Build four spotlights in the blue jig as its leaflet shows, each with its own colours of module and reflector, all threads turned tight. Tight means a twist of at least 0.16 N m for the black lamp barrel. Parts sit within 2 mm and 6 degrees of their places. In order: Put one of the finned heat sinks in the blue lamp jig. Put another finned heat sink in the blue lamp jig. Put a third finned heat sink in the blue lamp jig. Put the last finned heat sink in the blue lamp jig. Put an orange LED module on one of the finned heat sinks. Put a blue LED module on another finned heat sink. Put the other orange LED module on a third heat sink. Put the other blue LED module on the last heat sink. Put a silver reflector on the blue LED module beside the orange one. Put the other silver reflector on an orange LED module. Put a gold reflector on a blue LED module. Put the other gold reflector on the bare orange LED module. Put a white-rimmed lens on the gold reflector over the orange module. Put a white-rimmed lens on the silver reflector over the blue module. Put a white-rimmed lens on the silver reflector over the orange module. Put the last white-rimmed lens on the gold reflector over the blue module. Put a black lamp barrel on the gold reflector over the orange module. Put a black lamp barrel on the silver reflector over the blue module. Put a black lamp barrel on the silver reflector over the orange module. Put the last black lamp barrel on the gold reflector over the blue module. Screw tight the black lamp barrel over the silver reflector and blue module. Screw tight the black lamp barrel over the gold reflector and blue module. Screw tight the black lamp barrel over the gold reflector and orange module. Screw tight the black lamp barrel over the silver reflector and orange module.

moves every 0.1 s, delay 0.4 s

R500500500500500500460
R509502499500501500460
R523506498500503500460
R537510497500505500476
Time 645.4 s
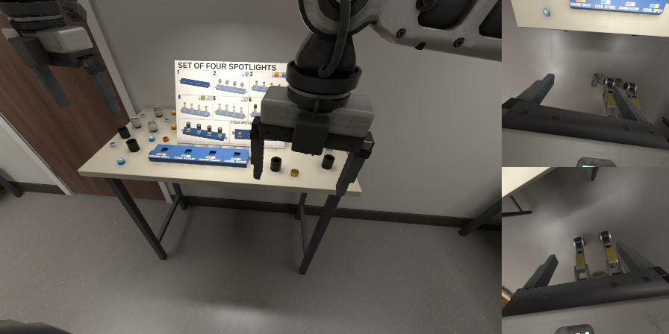C541 R518553303500600500596500473110e587507281 L423542342500600500596500473110e392491277

R548513495500506500500
R553515494500506500500
R554515495500506500500
R554515495499507500500e537512464
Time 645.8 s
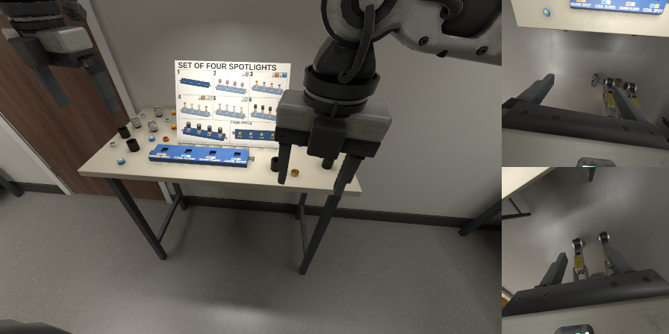C541 R525555302500600500595500470056e591508279 L423543342500600500596500473110e392491277

R554514495499507500500
R553514494500506500500
R553514495500506499500
R547513495500506499500
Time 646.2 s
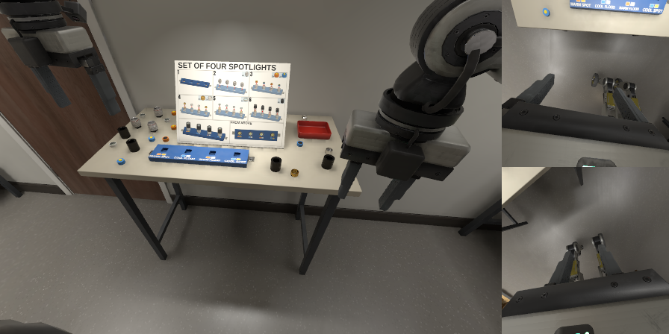C541 R547561300499600500592501461048e608514267 L423543342500600500596500473110e392491277

R539511496500505499500
R528508497500504500500
R518504499
R510502500
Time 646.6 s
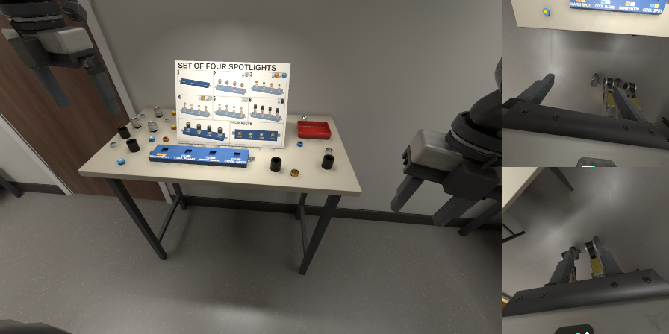C541 R570567297499600500588501453048e621520250 L423543342500600500596500473110e392491277

hold
hold
hold
hold
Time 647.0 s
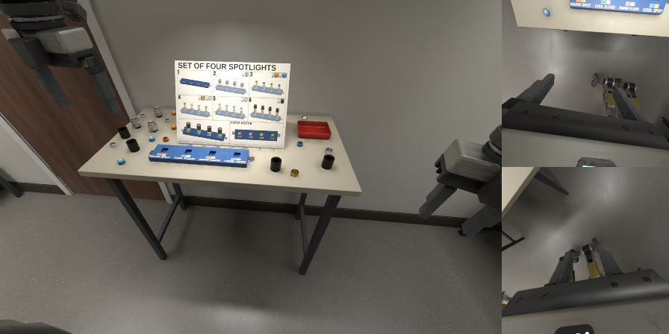C541 R580570296499600500586501449048e625523240 L423543342500600500596500473110e392491277

R500499500 L500499500
R500495500e499491500 L500495500e500495500
R500487500e499484500 L500487500e500487500
R500479500e500479501 L500479500e500480500
R500474500e499477501 L500474500e501477500
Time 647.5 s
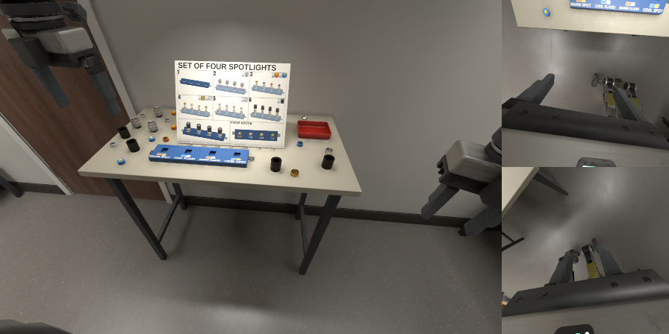C541 R581570296499600500586501449048e626523240 L423543342500600500596500473110e392491277

R500474500e499477501 L500474500e501477500
R499477500e500478501 L500477500e501478500
R499479500e500479501 L500479500e500479500
R500480500e500479501 L500480500e500480500
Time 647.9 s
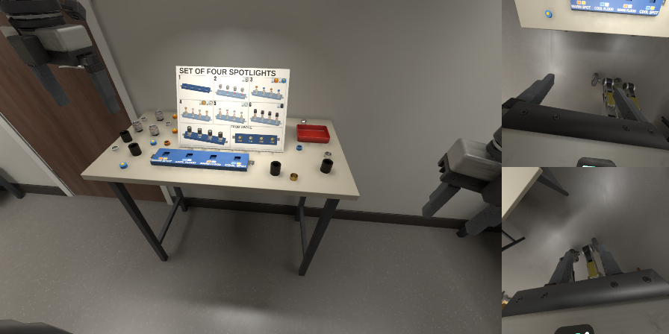C541 R581569296499600500586501449048e625524240 L423542342500600500596500473110e392492277

R500481500e500480500 L500481500e499480500
R500484500e500480500 L500484500e499481500
R500491500e500486500 L500491500e499487500
hold
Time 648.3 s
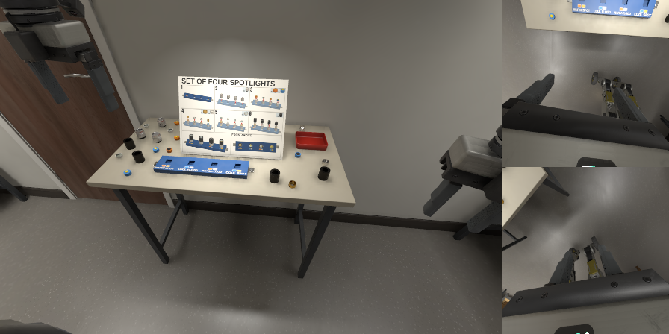C541 R581568296499600500586501449048e625523240 L423541342500600500596500473110e392491277

hold
hold
hold
hold
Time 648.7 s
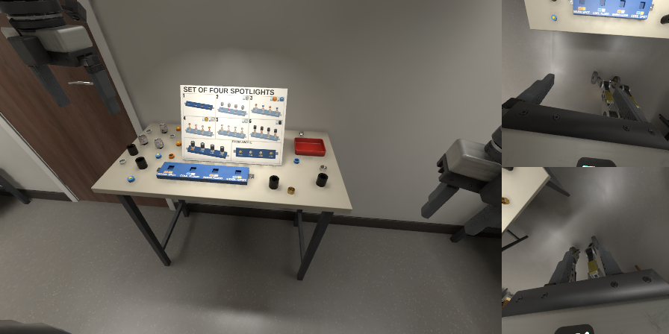C541 R581570296499600500586501449048e625522240 L423542342500600500596500473110e392491277

B501500502
B502500508
B504500516
B505500524
L499500500 B507500531
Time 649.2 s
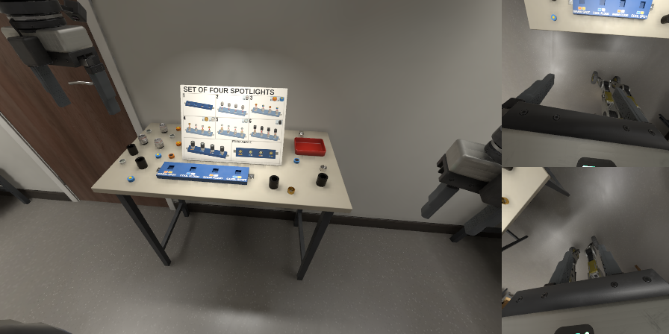C541 R581570296499600500586501449048e625522240 L423542342500600500596500473110e392490277

B509500539
L499500500 B512501546
R499500501 B513501553
L499501500 B514501559
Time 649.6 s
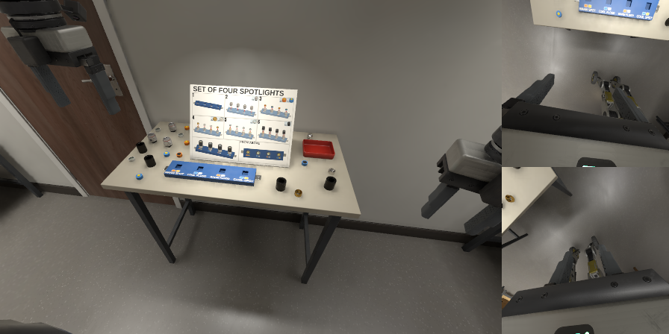C541 R581570296499600500586501449048e625522238 L423542342500600500596500473110e392490278

B515501564
B517501569
B518501573
B519501577
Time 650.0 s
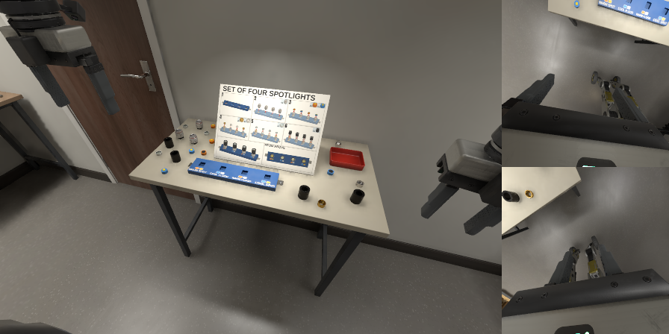C541 R581570296499600500586501449048e626522236 L422542342500600500596500473110e393491278

L499500500 B519501580
B520502583
B520502585
B520502585
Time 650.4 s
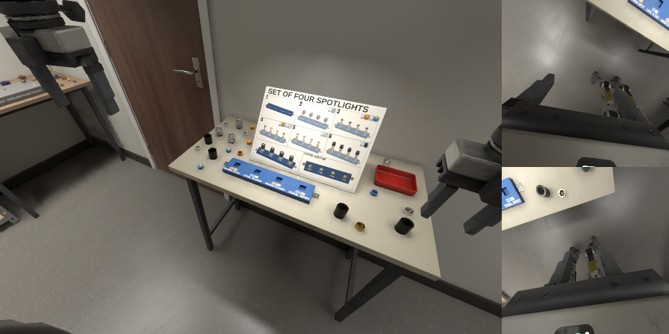C541 R580570297499600500586501449048e625522235 L422542342500600500596500473110e393491279

B520501585
L500499499 B520501584
B520501582
B520502580
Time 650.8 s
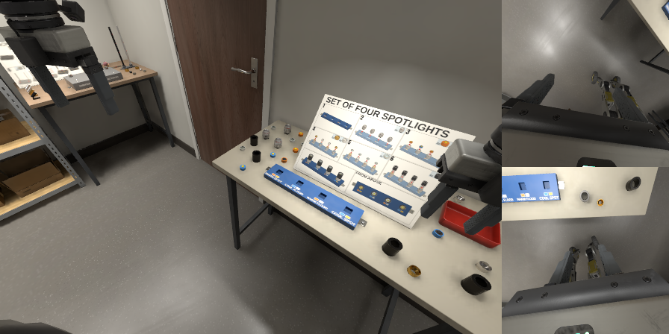C541 R581570296499600500586501449048e626522235 L422542342500600500596500473110e393491279

B519502577
B518501573
B516501569
B515501564
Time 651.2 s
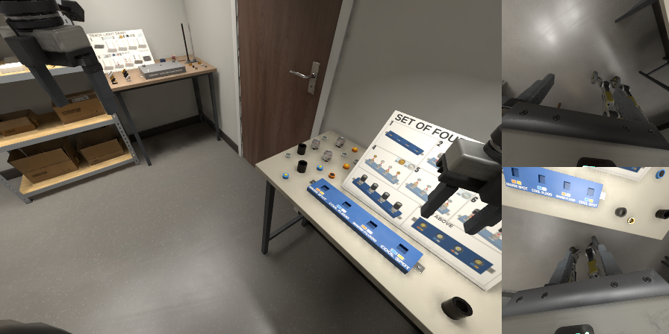C541 R581570297499600500586501449048e625522235 L422542342500600500596500473110e393491279

L500500500 B514501558
B513500552
L501500500 B511500546
B509500539
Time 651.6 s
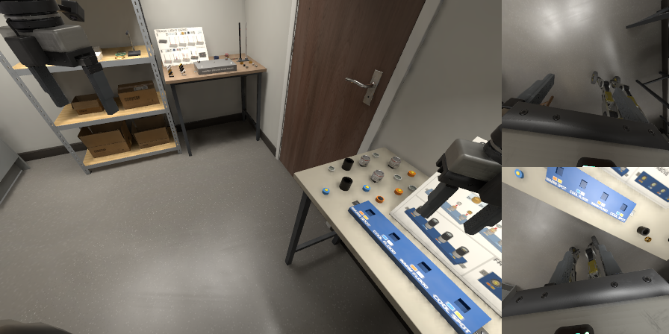C541 R580570297499600500586501449048e625522236 L422542342500600500596500473110e392491278

L501500500 B507501531
B506500523
R501500499 B504500515
L501499500 B502500507
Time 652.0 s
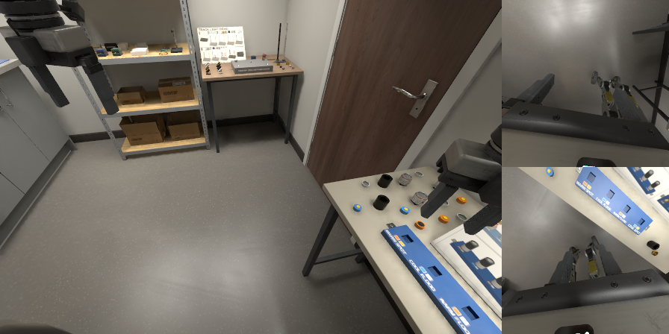C541 R581570296499600500586500449048e625522238 L422542342500600500596500473110e392491278

L501499500 B502500499
B504500490
B509500481
B514500472
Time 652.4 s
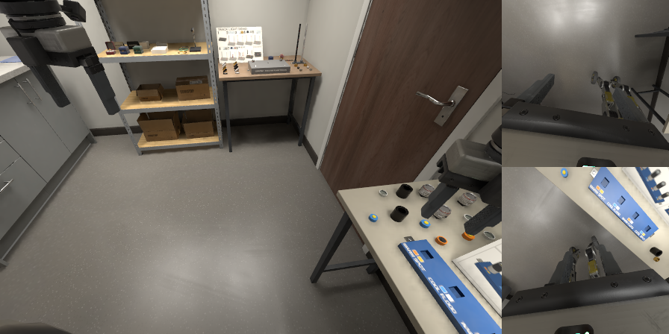C541 R581570296499600500586501449048e625522239 L423542342500600500596500473110e392491277

R501500500 L501501501 B519499463
R501500500500501500500 B523499454
L502500501 B526499446
B530499440
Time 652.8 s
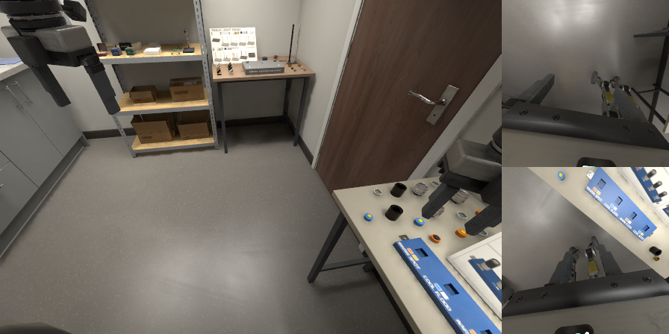C541 R581570296499600500586501449048e625522241 L423542342500600500596500473110e391491275

B533498434
R501501500 B535497429
B537497424
B539497421
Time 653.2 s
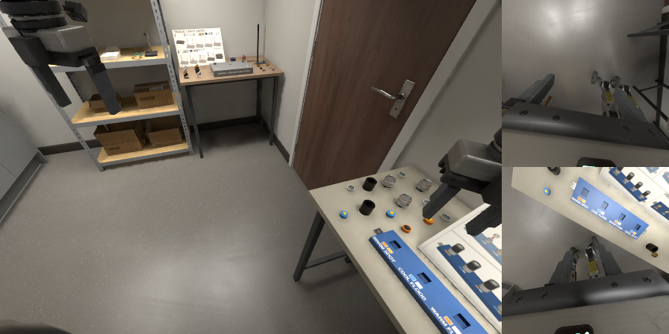C541 R581569296499600500585501448048e625522241 L423542342500600500596500473110e390490273

B540497418
L501500501 B540497417
B541497416
B541497417
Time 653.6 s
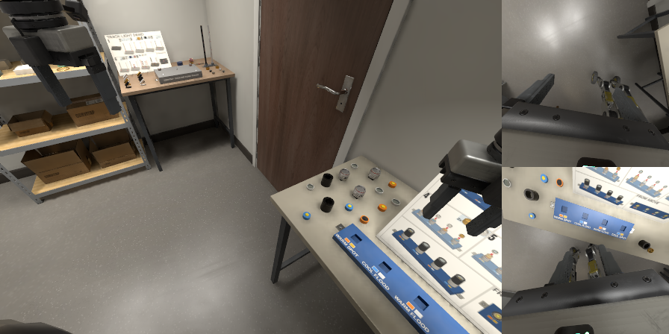C541 R581570296499600500585501448048e624522241 L423542342500600500596500473110e390490272

B540497419
B538497423
B536497426
B533498431
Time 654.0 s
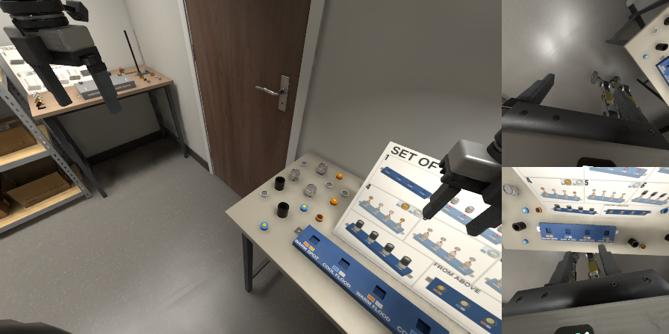C541 R581570296499600500585501448048e624522241 L423542343500600500596500473110e390490272

L499500499 B531498436
B528499443
B524499451
B520499459
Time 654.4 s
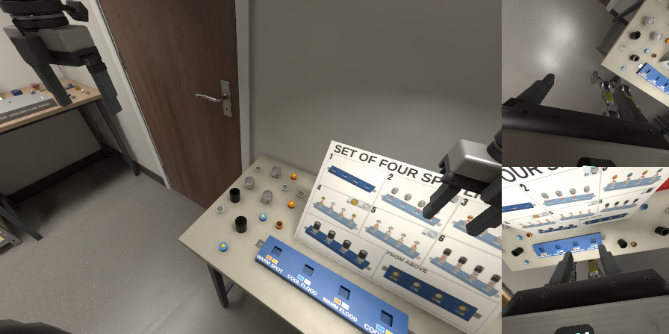C541 R581570296499600500585501448048e625522241 L423542343500600500596500473110e390490273

R499499500 B516499467
B512500475
L499500499 B508500484
L498500499
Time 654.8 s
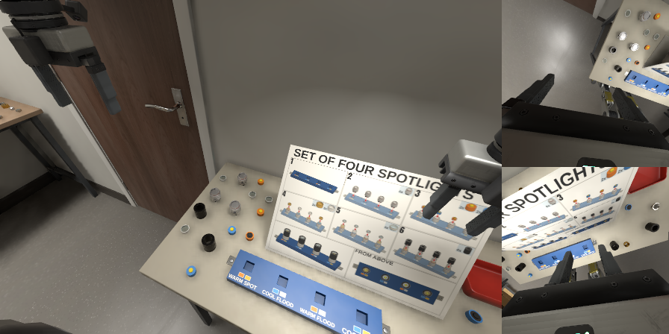C542 R581570296499600500585501448048e625522240 L423542342500600500596500473110e391490274

hold
hold
R499500500
L500500500
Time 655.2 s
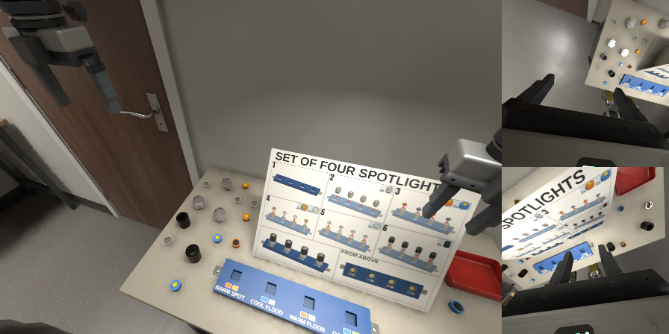C541 R581570296499600500585501448048e625522239 L423542342500600500596500473110e392490277

hold
hold
hold
L498501500
